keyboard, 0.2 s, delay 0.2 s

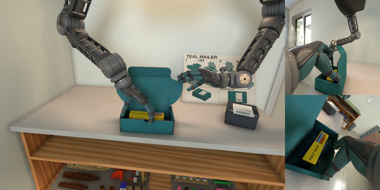R -17 316 574, -8 100 0, 98 8 -20, 96, tips 15 -13 122, 21 104 124, 4 105 126, -13 105 122. L 190 204 675, -81 51 28, 58 65 49, 88, tips 15 5 124, 21 -98 126, 4 -98 125, -12 -98 122. Base. Camera 387, 1 36 93, 100 -2 0

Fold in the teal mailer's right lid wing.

R> x11 thumb 0 1 0 L> a19 w1 k1 thumb 0 -2 1 ring 0 1 0
